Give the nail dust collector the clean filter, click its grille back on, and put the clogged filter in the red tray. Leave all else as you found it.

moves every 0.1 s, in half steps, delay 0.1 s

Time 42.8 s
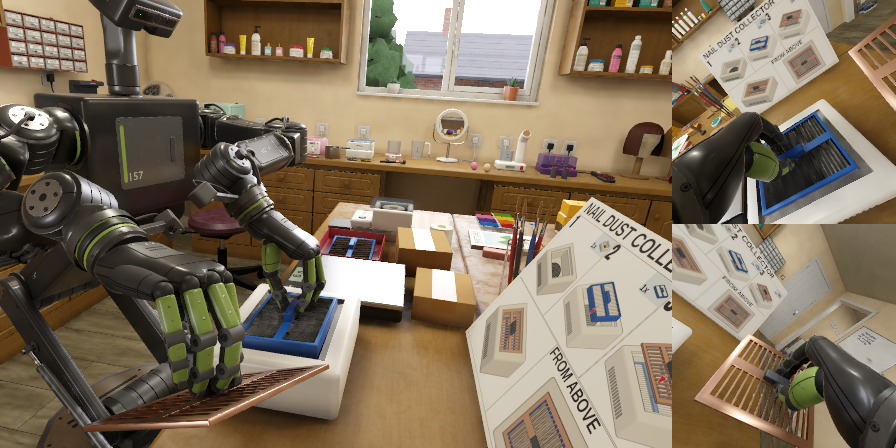C517 R478561331537584462582451471009t515532623i521556626m504557626r488549622l472551609e367551363 L492575392506599487402509518007t515465624i521442625m503443626r487448622l472446609e476526479

L502520500505500503500
L500522500502500502500
L498524502
L500522502
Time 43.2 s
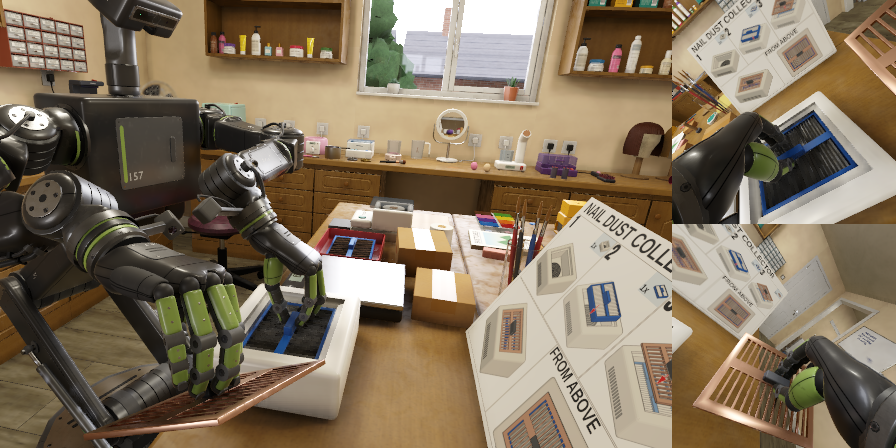C517 R478561331537584462582451471009t515532623i522555626m504557626r488549622l472551609e367551363 L492580391503599490402505518007t515465624i521442625m504443626r487448622l472446609e475529477

L500512502
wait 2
L498500502t500489497i500506498m500505498
L499496504t500496499i500502499m500502499
Lt500501500i500499500m500499500r500499500l500499500
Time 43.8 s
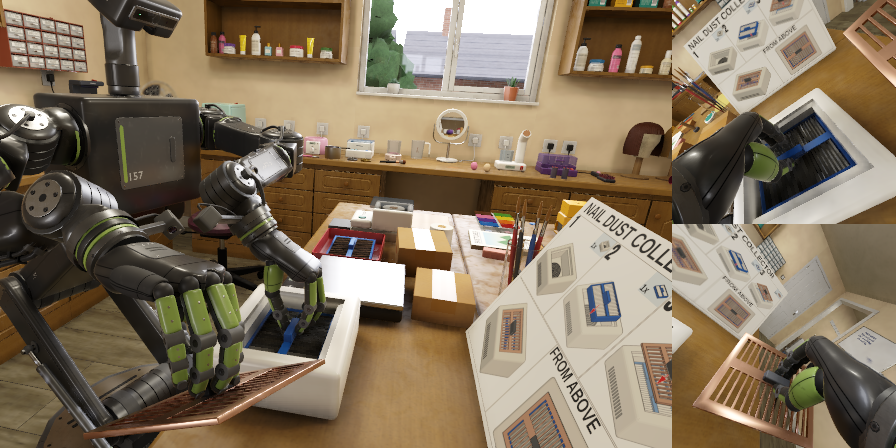C517 R478561331537584462582451471009t515532623i522555626m504557626r488549622l472551609e367551363 L492582391504599490402505518007t515465624i521442625m504443626r487448622l472446609e475531477

Lt500503500i500497500m500497500r500496500l500496500
Rt503513496i499490496 Lt500505500i500495500m500495500r500494500l500494500
L498494502t500517499i500482500m500482499r500481500l500480500
L500476502t500526499i500473500m500475499r500470500l500475502
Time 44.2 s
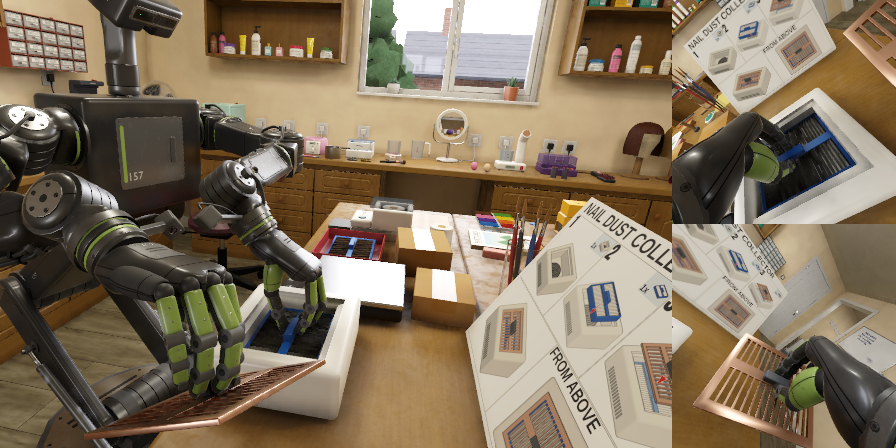C517 R478561331537584462582451471009t515532623i522555626m504557626r488549622l472551609e367551363 L492582391504599490402505518013t515468625i521440625m504440626r487445622l472443609e475531477

R499496506 L501454504t500522500i500478501m500480500l498477501
R504498522505498503500e500502500 L501432508t500513500i500489500m500487500l501487500e503460504
R508498541509494506500 L505420517500500498500m500495500r500493500l501492498
R514498563514490510500 L516428542497502493500r500497500
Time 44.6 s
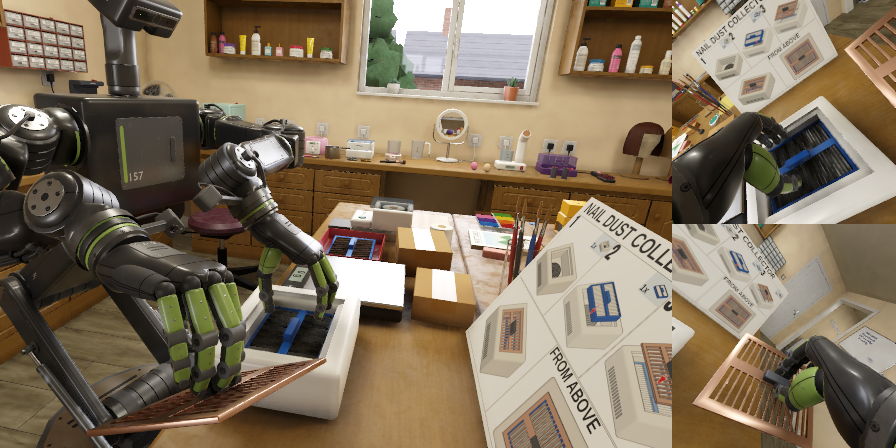C517 R479561332537585463583452471009t515532623i522556626m504557626r488549622l472551609e367551363 L492574392504599490402505518062t515492624i521414626m504416625r487416622l471416610e476526478

R517500580518490511500 L527448568494504489500
R520502594521488512500 L539470588493506485500
R520502596521486514500 L542488596493506485500e558488593
R520502594523486514500 L541496598493506485500t500499500
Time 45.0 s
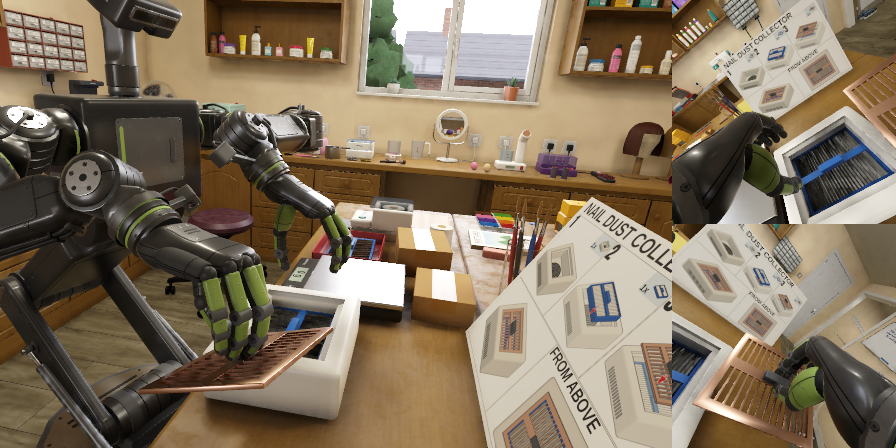C517 R482562349532592477588462472009t515532623i522556626m504557626r488549622l472551609e373551363 L498562404512598486403514521064t515493624i521414625m504414625r487413622l473411609e486520491

R520504594523488514500 L540498596493506483500
R520502594523488514500 L540498596493506483500
R520504594521488514500t504513496 L541500598493506485500e528504609
R519510588521488512500e548510517 L543498598493506485500e519502610
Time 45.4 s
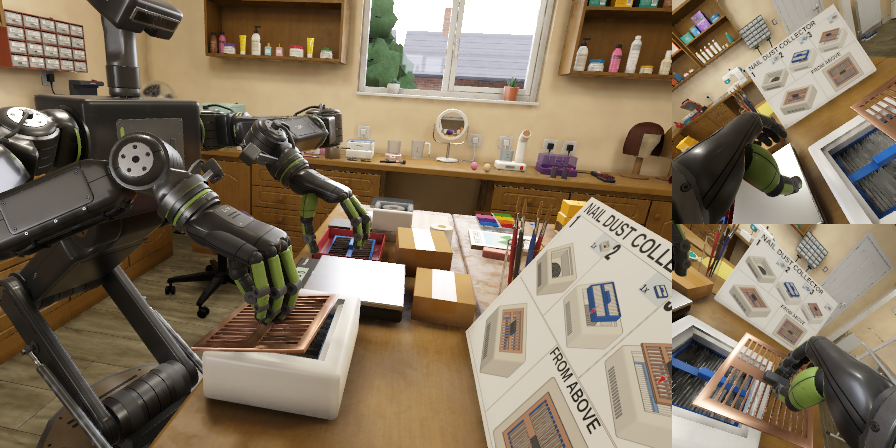C517 R486563370523597497594477476009t515532623i522556626m504557626r488549622l472551609e383551365 L508561425523595479407528524063t515493624i521414625m504414625r487413622l473411609e496520514

R517514578518488511500 L542498596493506483500e511508614
R512524553514492508500 L540498592493504485500e503512613
R505524528507496503500 L537498587493504485500e493506605
R500518512 L529498570495504487500
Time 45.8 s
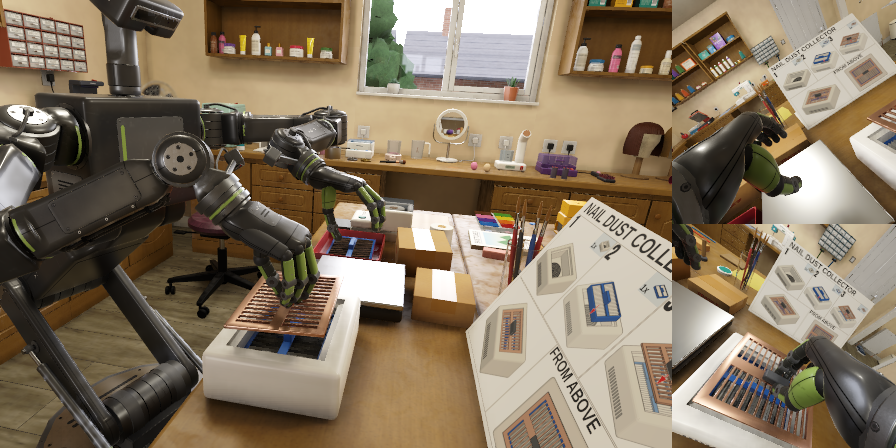C517 R489567386515598510597487481009t516532624i522556626m504557626r488549622l472551609e391554368 L516561443532591474412539526063t515493624i521414625m504414625r487413622l473411609e499521539

R499504504 L519496547497504493500
L509498525
hold
hold
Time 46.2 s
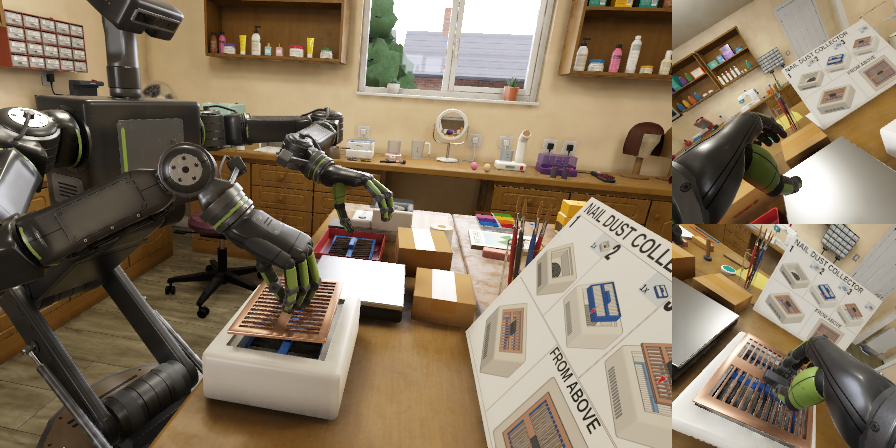C517 R490570388515598512598488482009t516532624i522556626m504557626r488549622l472551609e391556369 L522561457539587469416547527063t515493624i521414625m504414625r487413622l473411609e497522553

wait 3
L498498500
hold
hold
R502508500502502502500 L498498500
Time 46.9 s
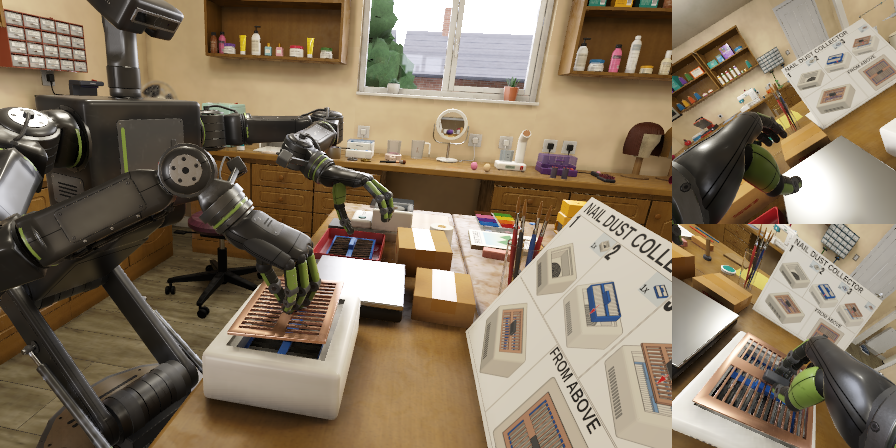C517 R490570388515598512598488482009t516532624i522556626m504557626r488549622l472551609e391556369 L522561457538587469416547527063t515493624i521414625m504414625r487413622l473411609e497523553

R506520499503502504500
R504522501
R500516500500502500500
R494506499
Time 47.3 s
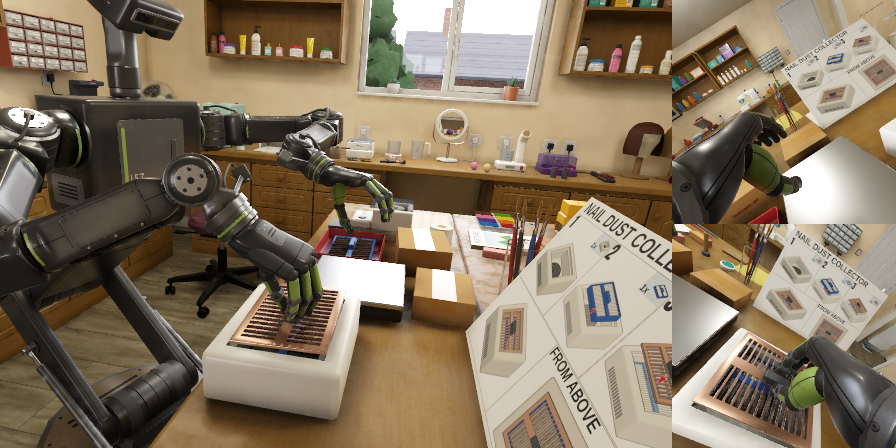C517 R491574388513598513598490481009t516532624i522556626m504557626r488549622l472551609e392557369 L522561457538587470416547527063t515493624i521414625m504414625r487413622l473411609e497523553

R491500496500500500500 L498498500500500498500
R493502497498500502500
R498504500497500507500
R500506502497500507500
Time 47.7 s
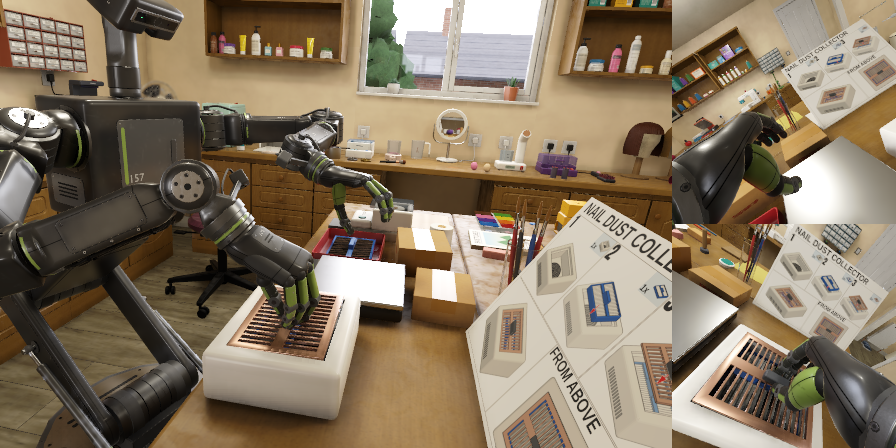C517 R490575387512598513597490480009t516532623i522556626m504557626r488549622l472551609e390557369 L522561457539587469416547527063t515493624i521414625m504414625r487413622l473411609e497523553

R502506502497500505500
hold
hold
Rt501513496
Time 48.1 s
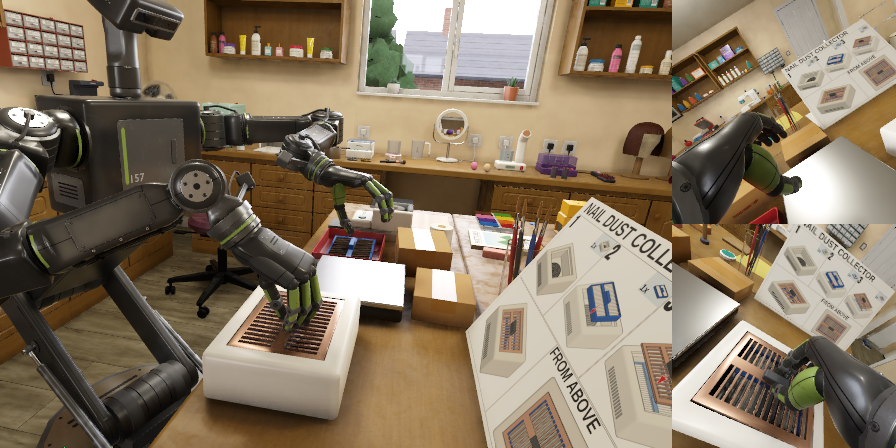C517 R490577388509599510598493480009t517532623i522556626m504557626r488549622l472551609e392557370 L522561457539587469416547527063t515493624i521414625m504414625r487413622l473411609e497523553

R498500500
R498502500
R498510500
R498520500
R498528500500500502500
R498534500
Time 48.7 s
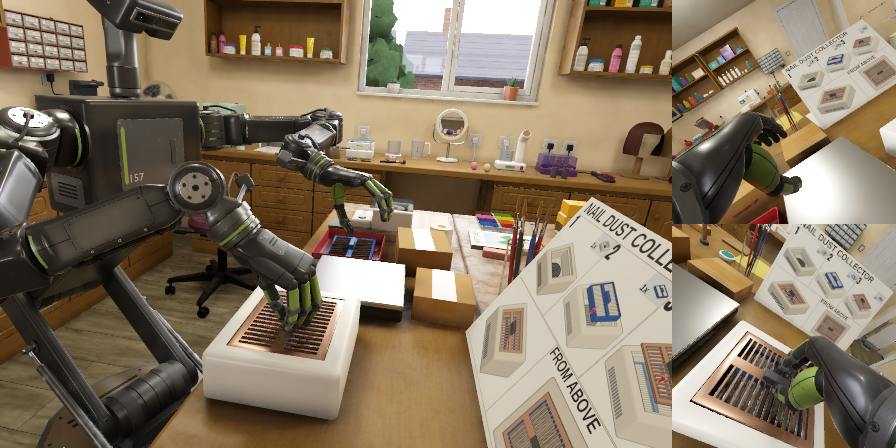C517 R490577388510599510598492480009t516532623i522555626m504557625r488549622l472551609e392557370 L522561457539587469416547527063t515493624i521414625m504414625r487413622l473411609e497523553

R498536500t500512497m500495499
R498532498
R498522498
R498512498
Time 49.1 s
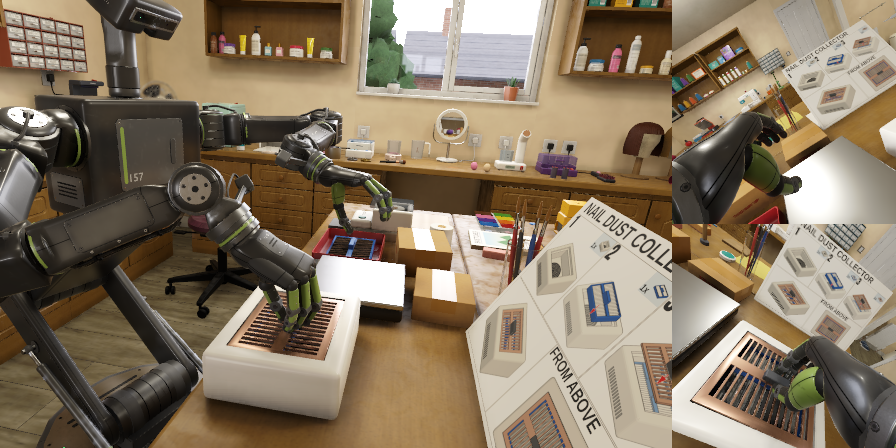C517 R490577388510599510598492480009t516532623i522555626m504556625r488549622l472551609e392557370 L522561457539587469416547527063t515493624i521414625m504414625r487413622l473411609e497523553

R498500498
R496492499
R496490501 L498496500
hold
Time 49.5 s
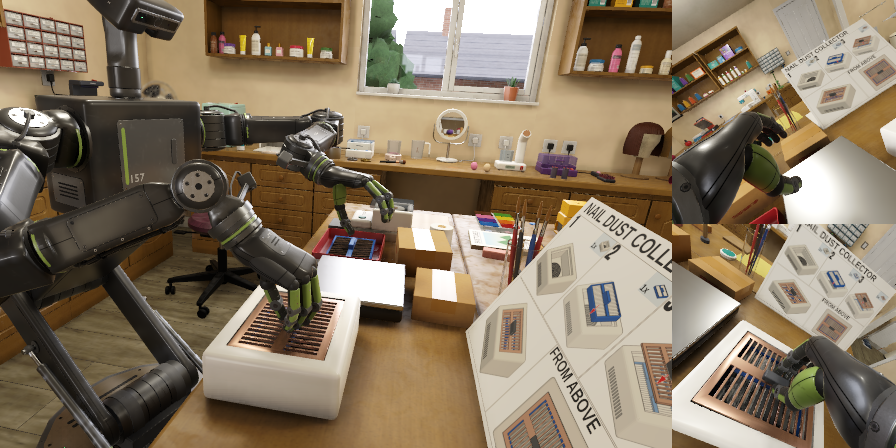C517 R490577388508599511598494480009t516531624i522555626m504556626r488549622l472551609e393556370 L523561457539587469416547527063t515493624i521414625m504414625r487413622l473411609e497523553

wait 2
R498494498t501509498i499492498m500496498
R498498498t500503499i500497499m500499499
Rt500499500i500501500m500501500r500501500l500501500
Rt500497500i500503500m500503500r500504500l500504500
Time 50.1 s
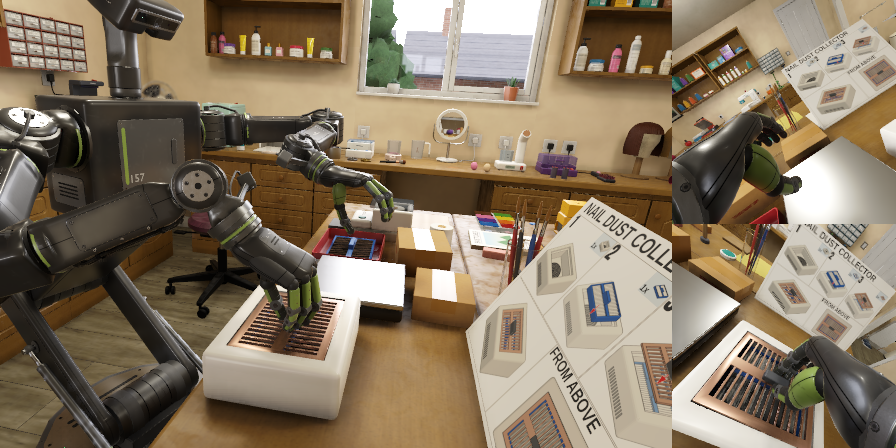C517 R490577388508599511598494480010t516531624i522556626m504556626r488549622l472551609e393556370 L522561457539587469416547527063t515493624i521414625m504414625r487413622l473411609e497523553

Rt500495500i500505500m500505500r500506500l499505500
R498494500t499483500i500519499m500517499r500524501l500522500
R498478502t499480500i499521499m500521499r500528500l500527501
R498458502t500486500i499520499m500516499
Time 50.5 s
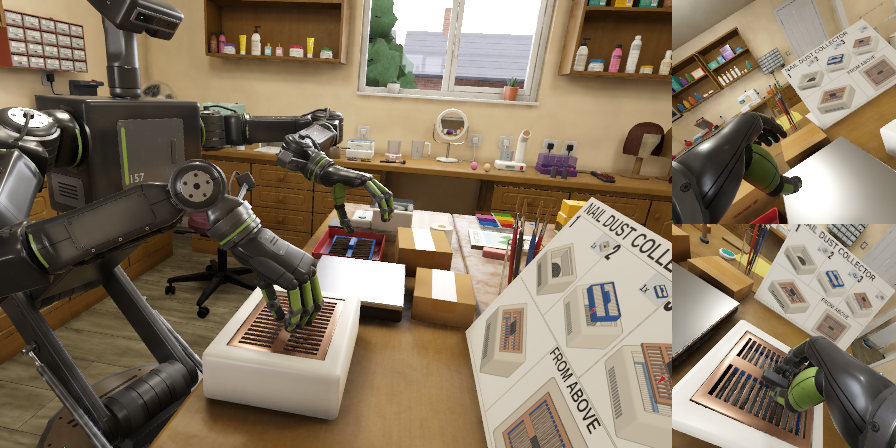C517 R490577387508599511598494480023t516525624i522563626m504563626r487557622l471559610e392556369 L522561457539587469416547527063t515493624i521414625m504414625r487413622l473411609e497523553

R495438497498500498500t500494500m500511500l501514499
R491426483495502495500i500504500r500506499
R480434461488506490500i500501500
R471454440481510485500
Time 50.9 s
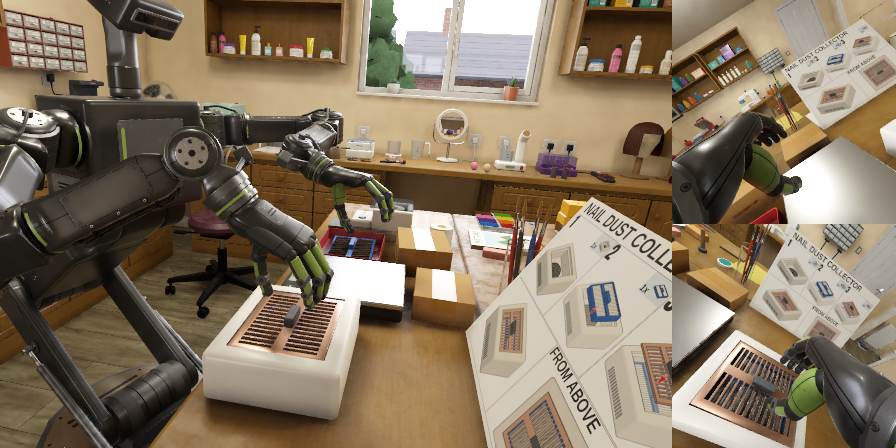C517 R490565386510599509598492480056t515511624i521582625m504582626r487580622l472584610e394551368 L522561457539587469416547527063t515493624i521414625m504414625r487413622l473411609e497523553

R466474427476512482500r500501500e440500483
R463488423476512480500e432508486
R463494423476512480500
R465496423476512480500
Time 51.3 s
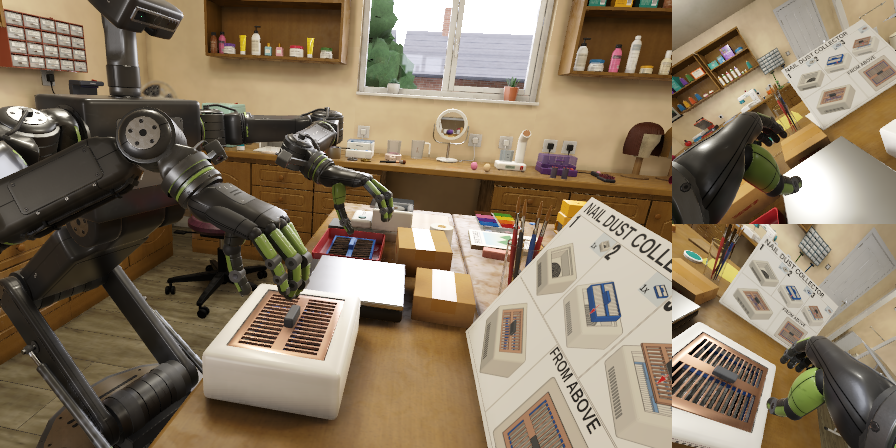C517 R483558370523597491593475474056t515511624i521582625m504583626r487583621l472585609e382549364 L522561457539587469416547527063t515493624i521414625m504413625r487413622l473411609e497522553

R466494427476512480500
R469496435478512482500
R476496449483508487500
R483496464488506490500
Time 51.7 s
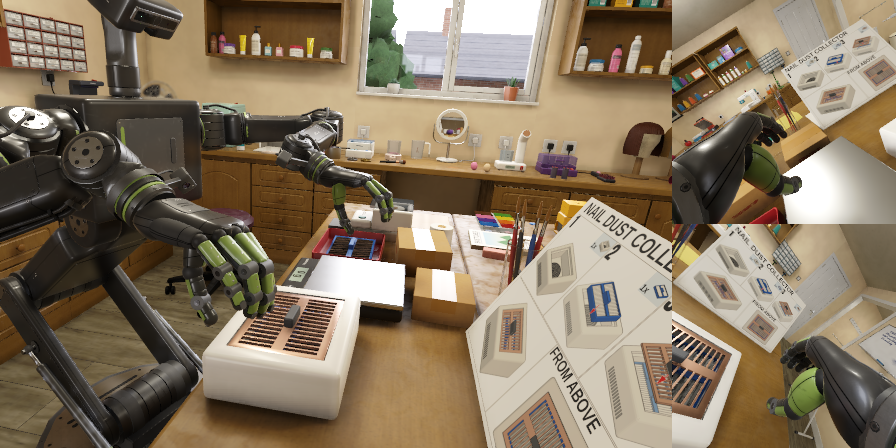C517 R477557353535589472586458472056t515511624i521582625m504583626r487583621l472585609e367549363 L522561457539587469416547527063t515493624i521414625m504414625r487413622l473411609e497522553

R490496481493504495500
hold
hold
hold
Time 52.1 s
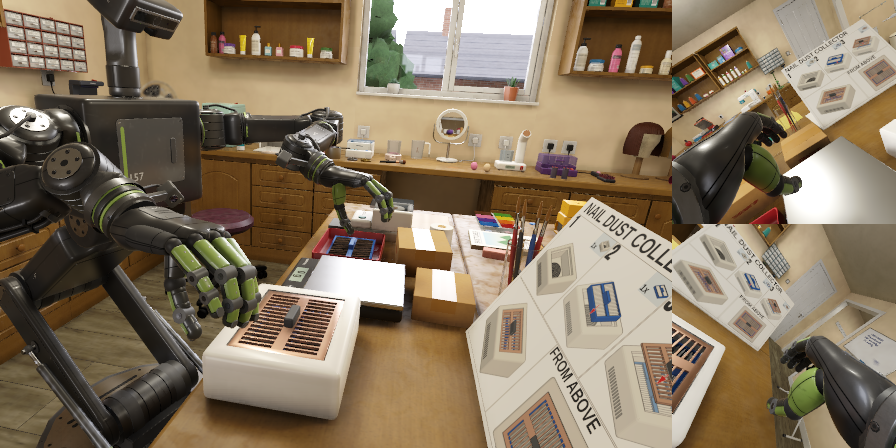C517 R474557348538586466583452472056t515511624i521582625m504583626r487583621l472585609e363549363 L522561457539587469416547527063t515493624i521414625m504414625r487413622l473411609e497522553

hold
hold
hold
hold
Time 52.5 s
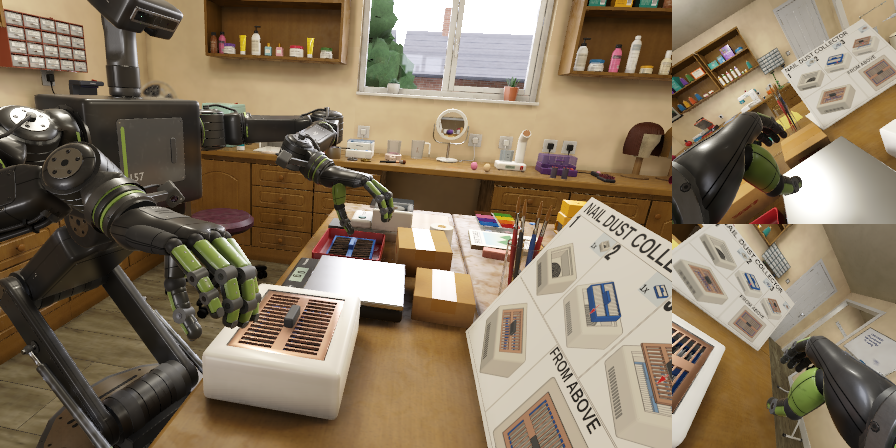C517 R474557348538586466583452472056t515511624i521582625m504583626r487583621l472585609e363549363 L522561457539587469416547527063t515493624i521414625m504414625r487413622l473411609e497522553

hold
hold
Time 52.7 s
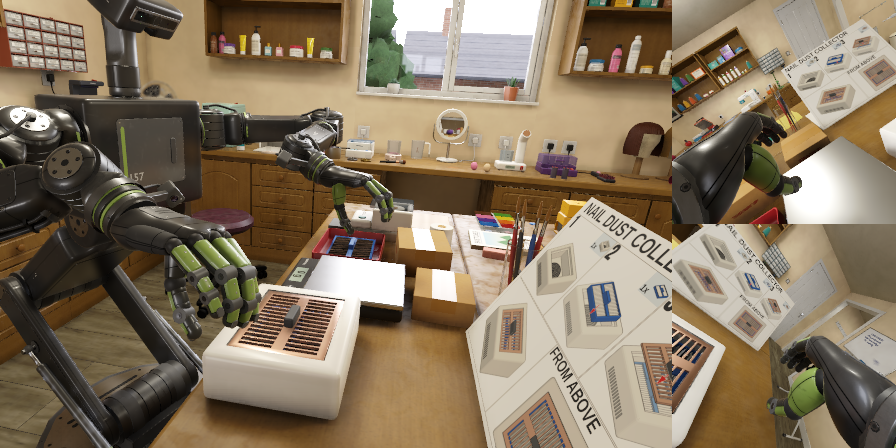C517 R474557348538586466583452472056t515511624i521582625m504583626r487583621l472585609e363549363 L522561457539587469416547527063t515493624i521414625m504414625r487413622l473411609e497522553

hold
hold
hold
hold
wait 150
done
